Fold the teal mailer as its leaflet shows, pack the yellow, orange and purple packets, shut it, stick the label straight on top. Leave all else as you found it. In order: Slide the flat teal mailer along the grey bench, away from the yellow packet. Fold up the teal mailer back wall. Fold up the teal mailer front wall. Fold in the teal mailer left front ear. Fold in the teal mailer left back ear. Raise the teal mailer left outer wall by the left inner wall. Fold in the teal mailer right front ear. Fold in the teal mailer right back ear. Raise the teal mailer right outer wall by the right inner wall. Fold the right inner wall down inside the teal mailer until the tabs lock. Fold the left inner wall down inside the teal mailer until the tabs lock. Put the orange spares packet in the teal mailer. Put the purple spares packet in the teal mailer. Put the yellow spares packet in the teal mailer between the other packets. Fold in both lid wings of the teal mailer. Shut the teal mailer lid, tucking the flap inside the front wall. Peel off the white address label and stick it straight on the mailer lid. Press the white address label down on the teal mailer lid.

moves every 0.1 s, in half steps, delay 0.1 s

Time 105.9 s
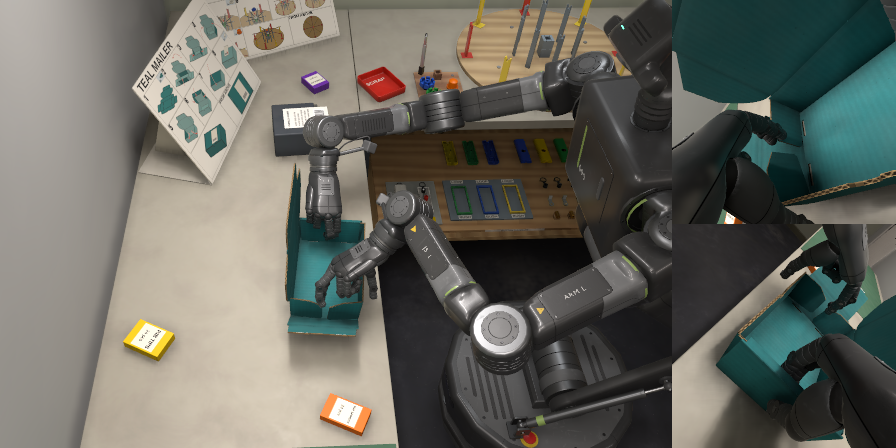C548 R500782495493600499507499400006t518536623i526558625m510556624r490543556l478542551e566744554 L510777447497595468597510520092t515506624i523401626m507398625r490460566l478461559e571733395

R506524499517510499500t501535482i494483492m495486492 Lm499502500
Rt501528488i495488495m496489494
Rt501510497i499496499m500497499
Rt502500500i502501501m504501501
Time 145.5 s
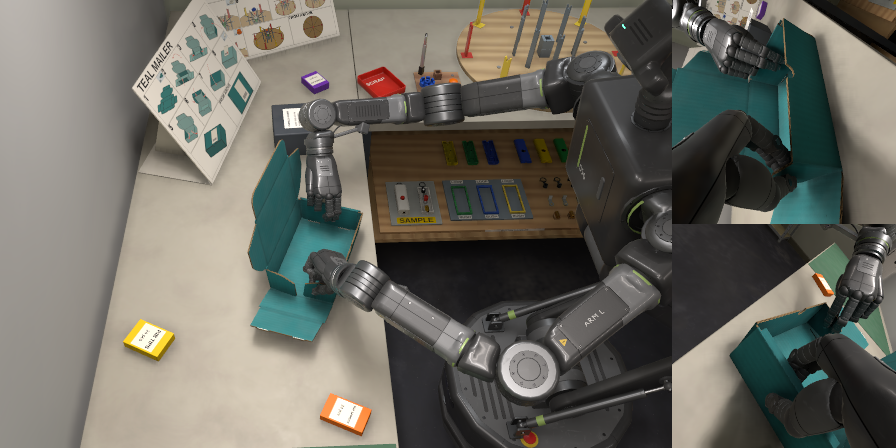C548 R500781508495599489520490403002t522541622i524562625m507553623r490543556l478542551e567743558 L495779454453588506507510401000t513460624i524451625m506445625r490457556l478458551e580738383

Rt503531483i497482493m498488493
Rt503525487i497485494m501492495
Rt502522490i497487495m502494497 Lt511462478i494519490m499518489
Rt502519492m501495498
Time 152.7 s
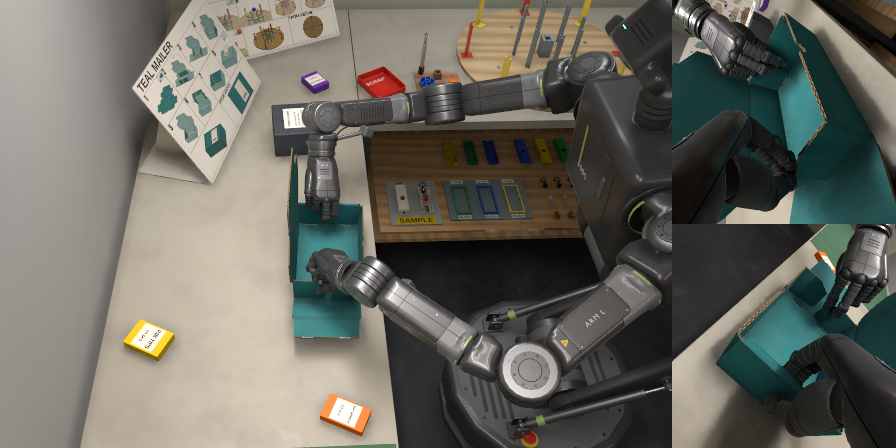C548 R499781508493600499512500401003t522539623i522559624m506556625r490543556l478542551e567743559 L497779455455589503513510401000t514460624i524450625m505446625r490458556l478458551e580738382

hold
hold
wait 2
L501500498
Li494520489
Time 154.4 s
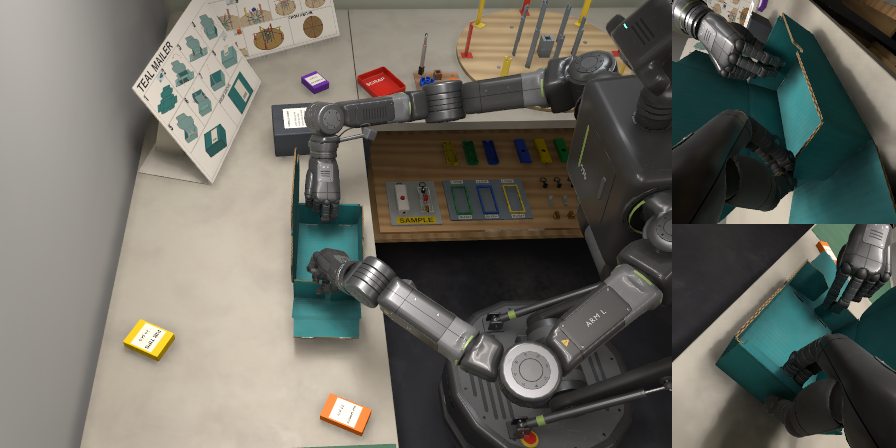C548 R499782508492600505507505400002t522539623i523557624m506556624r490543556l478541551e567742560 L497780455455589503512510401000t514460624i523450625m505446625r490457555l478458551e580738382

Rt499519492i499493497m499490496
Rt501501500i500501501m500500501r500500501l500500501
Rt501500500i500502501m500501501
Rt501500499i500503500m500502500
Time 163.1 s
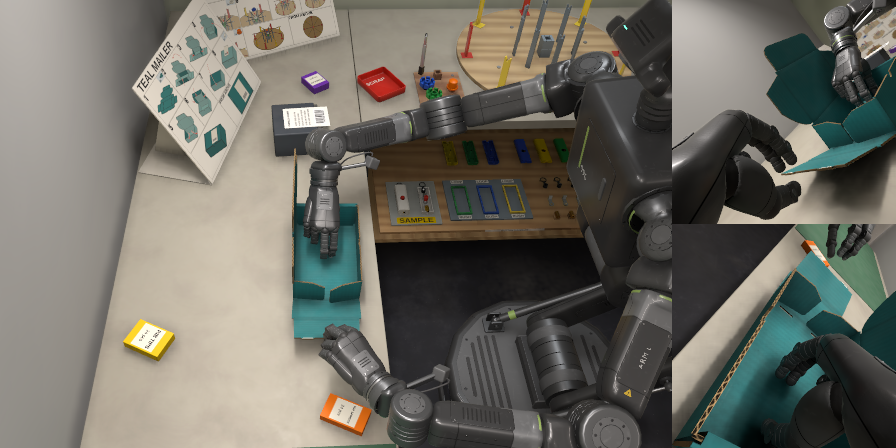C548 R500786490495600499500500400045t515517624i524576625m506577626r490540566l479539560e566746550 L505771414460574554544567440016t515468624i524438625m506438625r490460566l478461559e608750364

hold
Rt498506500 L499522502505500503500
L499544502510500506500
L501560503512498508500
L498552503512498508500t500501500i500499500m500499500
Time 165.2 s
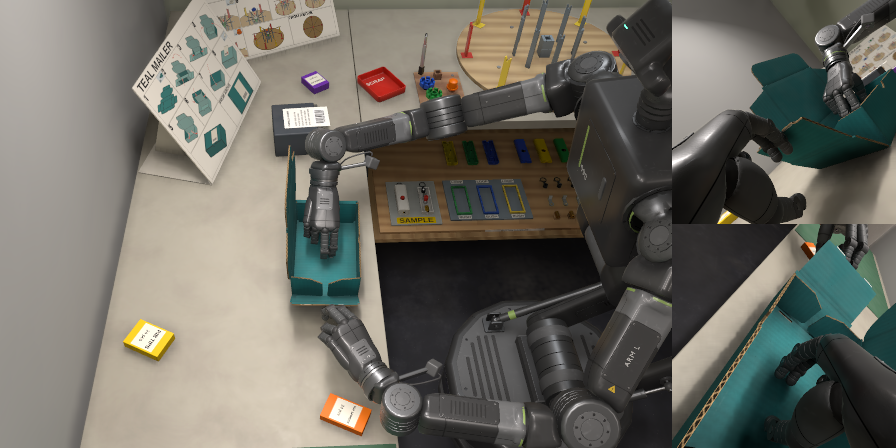C548 R500786490494600499501499400041t514520624i524576626m506577626r490540566l479539560e566745550 L504774428457565563532576444044t515483624i523423625m506423625r490460566l478461559e605759373

L494466558494524498500t500504500i500495500m500496500e451474514
Rt504494500i499507500 L494468565492528497500t500502500i500497500m500498500e444470521
R504522505503502499500 L492474568491530496500t500504500i500494500m500496500e437470531
L489480573491530496500e435472542
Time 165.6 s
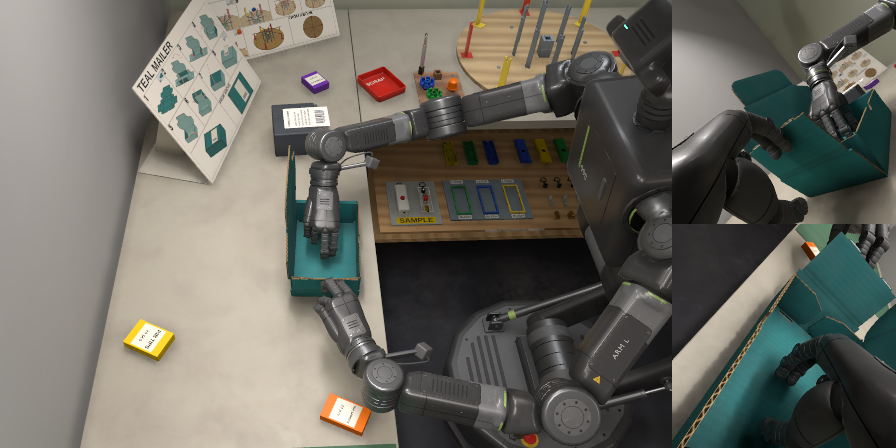C548 R500786490494600499501499400044t516517624i524576625m506577626r490540566l479539560e566745550 L503768440471568567522573435052t515486624i523419625m507420625r490460566l478461559e594753377

L485488571484526499500i500495500
R502522504t502497501 L483496567480520501500i500497500
Rt501499501i500504501m500499500 L487512561474518500500i500498500
Rt499505500i500499500m500497499r500500499l500500499 L491526554469516497500t500499500i500501500m500502500
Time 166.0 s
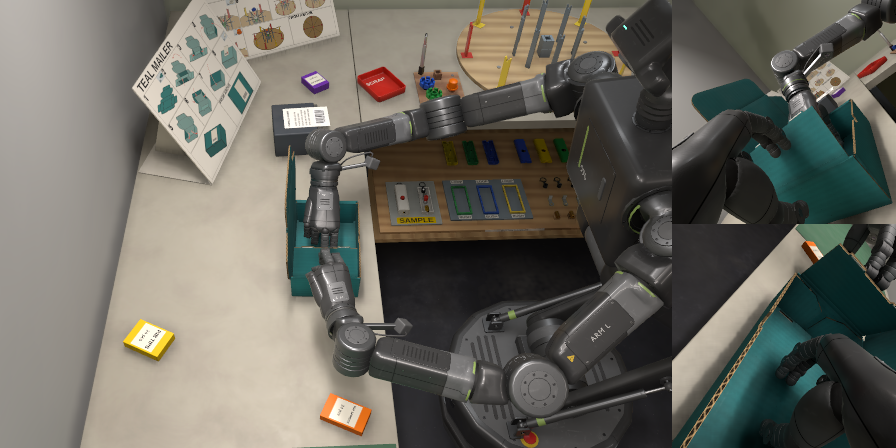C548 R500786490494600499501499400046t517516624i523577625m506577626r490540566l479539560e566746550 L500768453482577562511564424056t515489624i524417625m507418625r490460566l478461559e583748386

Rt499510499i500495500m500495499r500500497l500500497 L494534543464514496500t501495500i500502500
Rt499512499i500495500m500495499l501500497 L494536532466510497500t501490499i500504500m500504499r500499498l501500498
Rt499511499m500497499r500500497 L496524517478506498500t501485498i500506500m500506499r500500497
Rt500508499m499500500r500500497l501501497 Lt500503500i500501500m500499500r500500501l500500501
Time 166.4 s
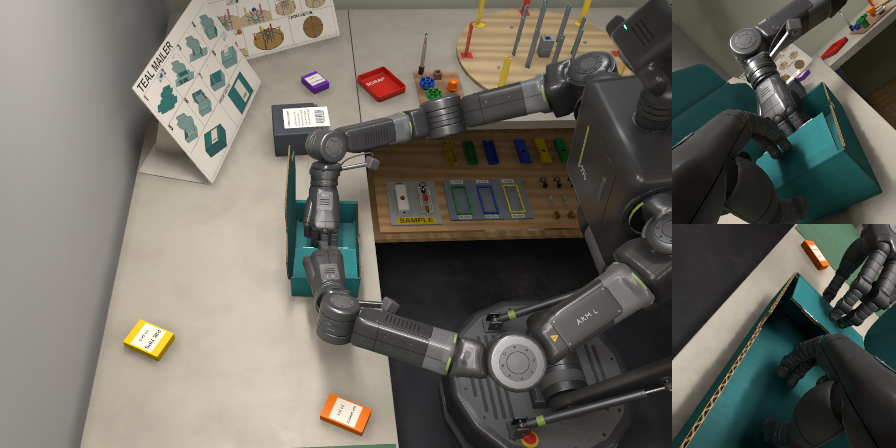C548 R500786490494600499500499400039t516520624i524577625m506571624r490540563l479539557e566746550 L500775459488588545506546412043t516479624i523421625m506422624r490460564l479461558e576743392

Rt500504500i500497500m500502500 Li500498500m500497501
Rt500501500m500503501r500500497 Lt499510501r500500502
Rt500499500i500498500r500501498l500501499 Lt500504500m500498501
Rt500498500i500499500m500502500r500501500l500500501 Lt500501500
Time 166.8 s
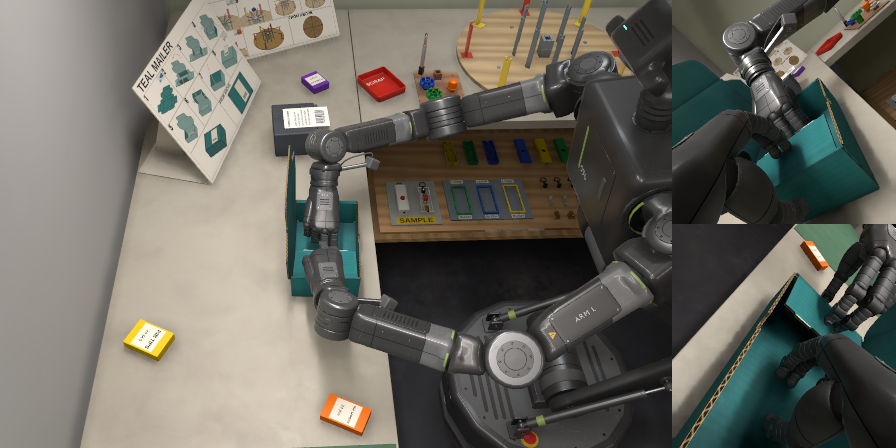C548 R500786490494600499500499400038t515522624i524576625m506574625r490540560l479540554e566746550 L500775459488589545506546411053t515487624i524419625m507419625r490460566l478461560e576742392

Rr500501501 L501504503491502499500t500496500i500501500m500501500
Rt500498501r500500502l500499502 L498512506477504499500t500491499i500504500m500504499r500500498l501500498
Rt500497501r500500502l500500502 L497516508469506499500t501485498i500507499m500508498r500500497
Rm500501501r500500502l500500502 L498516506469506499500t500494500i500503500m500504500r500500497l500500497
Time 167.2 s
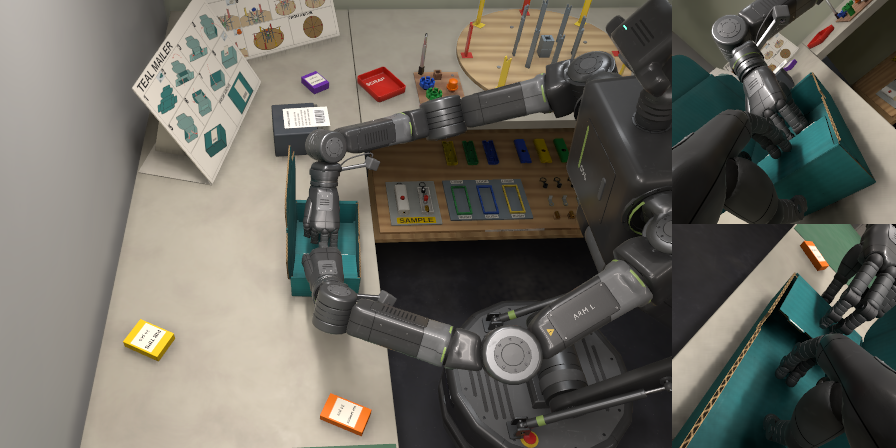C548 R500786490494600499500499400039t515522624i524576625m506575625r490541562l479540556e566746550 L499777459489593534504535406042t515479623i524422625m506422625r490460565l479461558e574739394

Rr500500502 L499514502472506499500t500497500i500503500m500504500r500499498
Ri500500501 L498514499474506500500t500499500i500503500m500503500e484472514
Rl501499501 L500512500477506499500t500497500i500504500m500504500
L500512500479504499500
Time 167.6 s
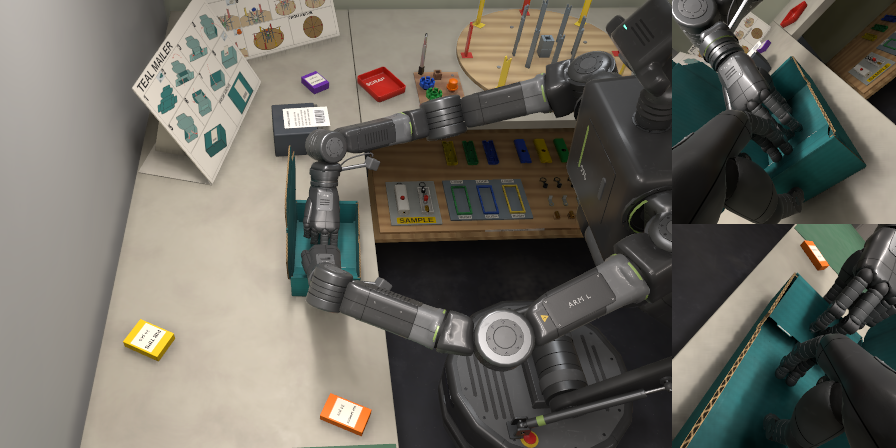C548 R500786490494600499500499400039t515521624i524575625m506576626r490541564l479540558e566746550 L499779459491598518500518402034t516475623i523426625m506425624r490459563l478461557e570734397

Rr500500501 L501510498481504500500t500497500i500503500m500503500
L499508497486502500500t500497500i500503500m500503500
L500506496488502500500i500504500m500503500
L502508494490502501500t500498500m500503500
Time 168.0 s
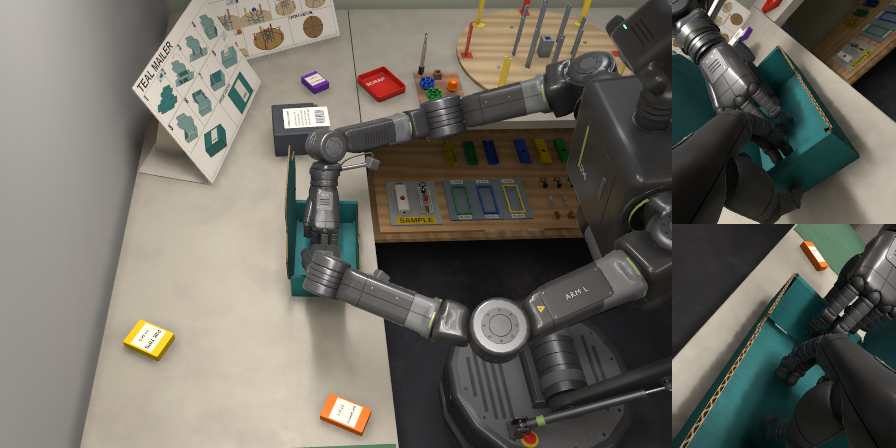C548 R500786490494600499500499400039t515522624i524575625m506576626r490540565l479539558e566746550 L499781458491599508498507400028t516472624i523428625m506429624r490459563l478461557e569732399

L502508494490502501500t500498500i500503500m500503500
L502506494490500501500t500497499i500503500
L500504493493500500500t500496499i500504500m500503500
L500502493498500499500t500496499i500505500m500504500
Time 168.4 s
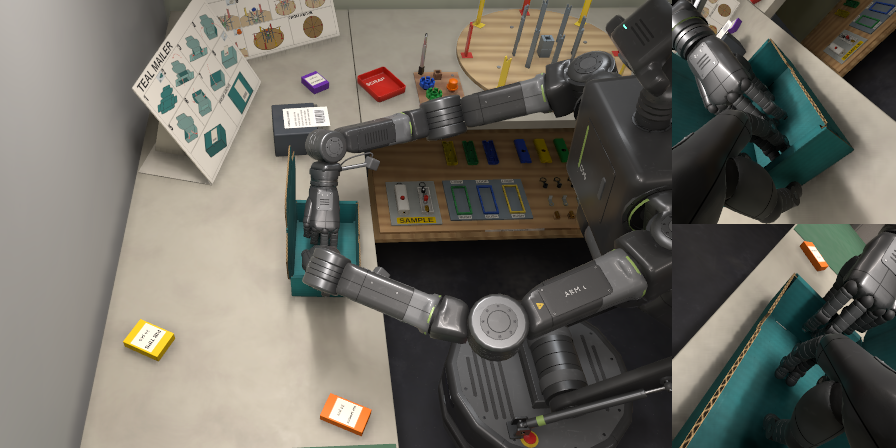C548 R500786490494600499500499400039t515522624i524576625m506576626r490540565l479539558e566746550 L499781457491600502497501400024t516469623i524429625m506430625r490459563l478461557e568731399

L500502493504502498500t500496499m500504499r500500499
L501500491507502497500t500496499i499506499m500505499l501500499
L500500488508502498500t500496499i499506498
L500500488508502498500t500494499i499508498m500507498
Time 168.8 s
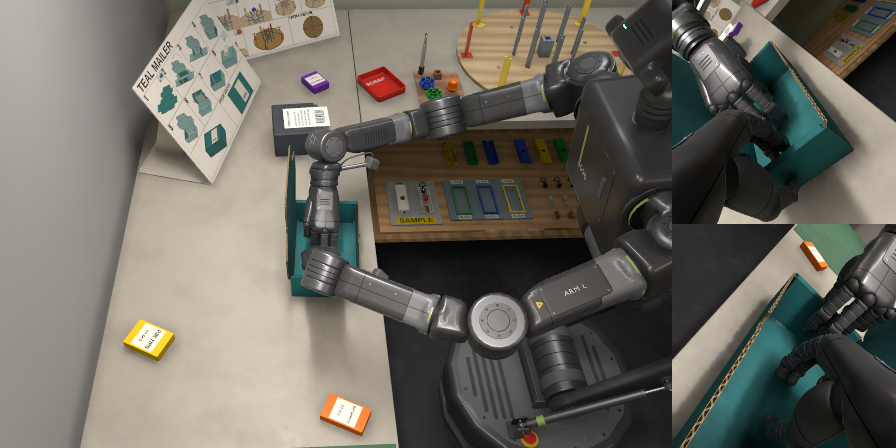C548 R500786490494600498500499400039t515522624i524576625m506576626r490540565l479539558e566746550 L499781457492600506496505400019t516464622i523430625m506431625r490459562l479461556e569731400

L500498488508502498500t500494499i499509498m500507498
L500496488506502499500t500494498m500508497l500499499
L501496491506502499500t501494498i499511498m499509497r499499499
L501496491t501492497i499512497m499510497
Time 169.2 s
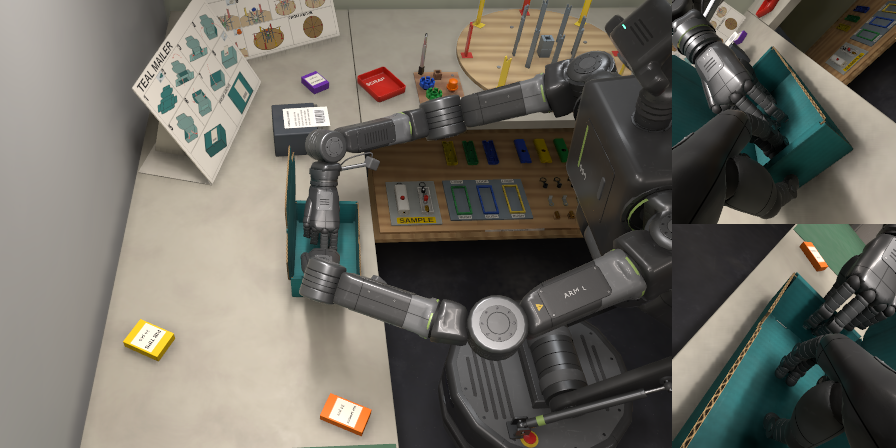C548 R500786490494600498500498400038t515523624i524577625m506576626r490540565l479539558e566746550 L499781456493599510494510401016t516462622i523430626m506431625r490459561l479460555e569732400

Lt501491497i499513497m499511497
Lt501490497r500500499
Lt501489496i499513497m500511496
Lt501488495i499514496l500500499
Lt501487495m500512496
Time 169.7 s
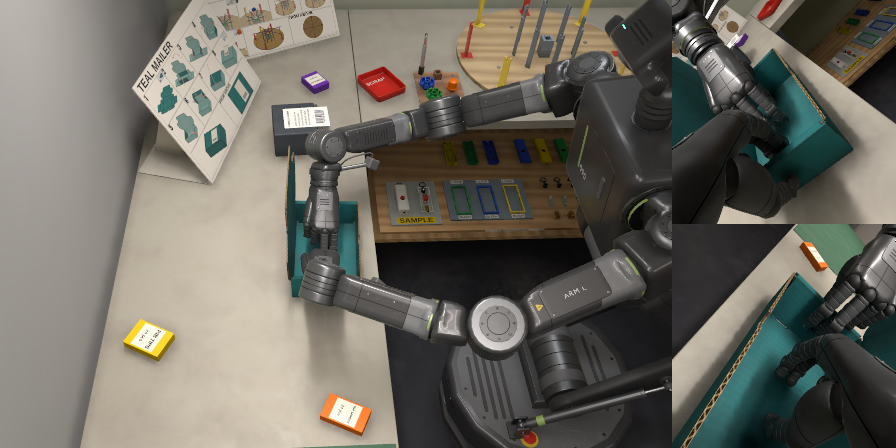C548 R500786490494600498500498400038t515523624i524577626m506576626r490540565l479539558e566746550 L499781456494599511494511401015t516462622i523431626m506432625r490459560l479460555e569732400

Lt501486494i498515496m500513495r500500499
Lt501485494
Lt501484493i498516495r500499499
Lt501483493m499514494l501500499
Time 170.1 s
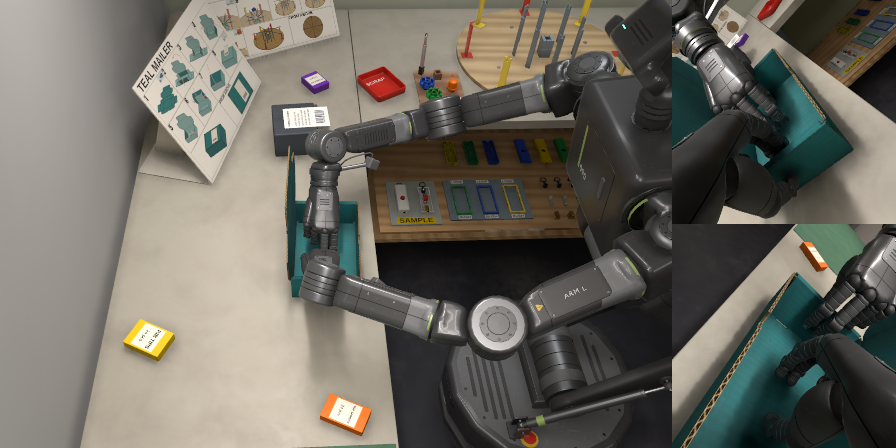C548 R500786490494600498500498400038t515523624i524577626m506576626r490540565l479539558e566746550 L499781456493599511494511401015t516461622i523431626m507432625r490459559l478460554e569732400

Lt502482492i499517495m499515494r500499499
hold
Lt502481491i498518495m499515494r500500499
Lt502480490i498518494m499516493l500499499
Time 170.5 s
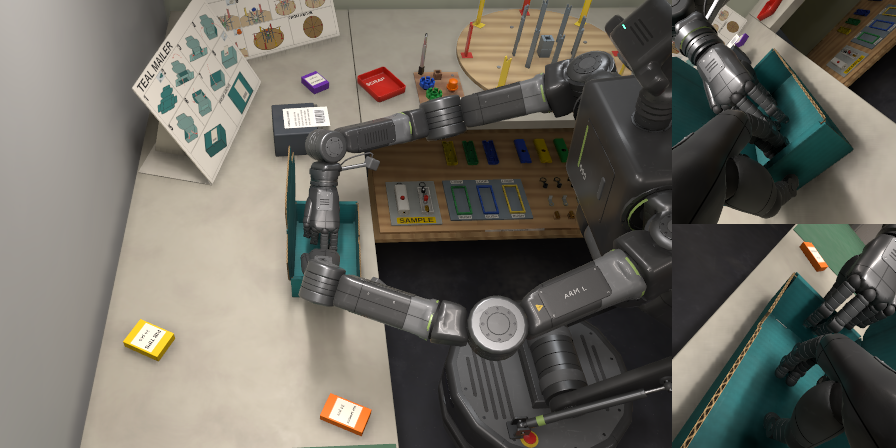C548 R500786490494600498500498400038t515523624i524577626m506576626r490540565l479539558e566746550 L499781456493599511494511401014t516461622i524432626m506433625r490458559l479460553e569732400

hold
Lt502478490i498519494m499517493
L500496496
Lt503476488i498518494m500516494r500499499
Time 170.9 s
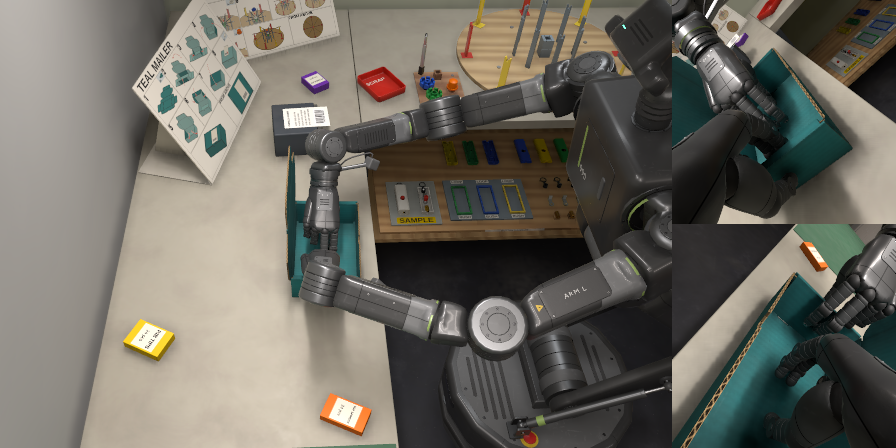C548 R500786490494600498500498400038t515523624i524577626m506576626r490540565l479539558e566746550 L499781456494599511494511401007t516459621i523436624m506437624r490458558l478459552e569732400

Lt503475487i498516494
Lt504473486i498516495m500514495l500500499
Lt504472485i497517494m499515494r500500499
L500494500508500498500t504471484i497518493m498516493
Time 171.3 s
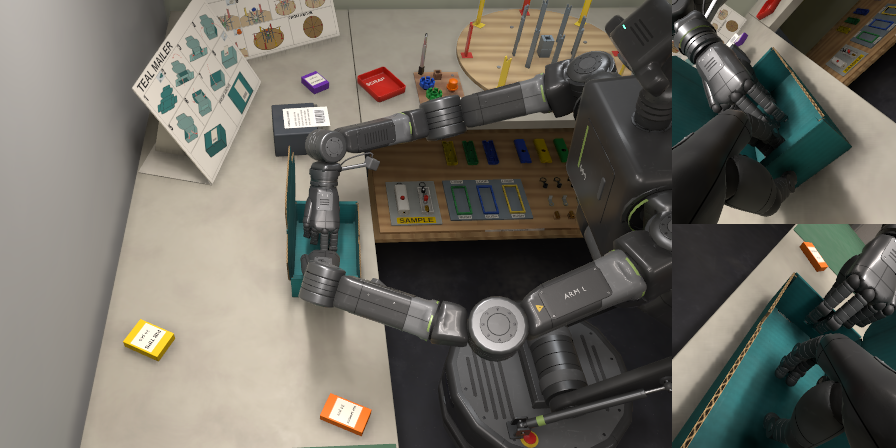C548 R500786490494600498500498400039t515523624i524577625m506576626r490540565l479539558e566746550 L499781455493599511494510401003t516457621i524439625m507439624r490457557l478459552e569732400

L502494501516500498500t504470483i496519492m498517492
L501492503520502499500
L500490504522502500500
L498490506522502500500
